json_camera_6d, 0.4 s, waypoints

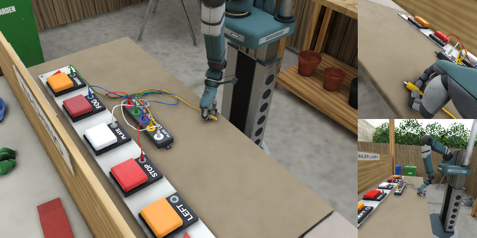R 137 -5 1511, 18 81 56, -64 53 -56, 1, tips 18 34 106, 19 56 109, 7 44 65. Base. Camera 1005, 0 -74 -67
{"arm": {"position": [0.137, -0.005, 1.511], "rotation": [0.750, 0.257, -0.609, -0.636, 0.531, -0.560], "gripper": 0.001, "thumb": [0.018, 0.034, 0.106], "index": [0.019, 0.056, 0.109], "middle": [0.007, 0.044, 0.065]}, "base": [0.000, 0.000, 0.000]}

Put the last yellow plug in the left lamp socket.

{"arm": {"position": [0.138, -0.005, 1.509], "rotation": [0.581, 0.181, -0.793, -0.779, 0.407, -0.478], "gripper": 0.000, "thumb": [0.018, 0.040, 0.104], "index": [0.020, 0.051, 0.105], "middle": [0.007, 0.045, 0.063]}, "base": [0.000, 0.000, 0.000]}
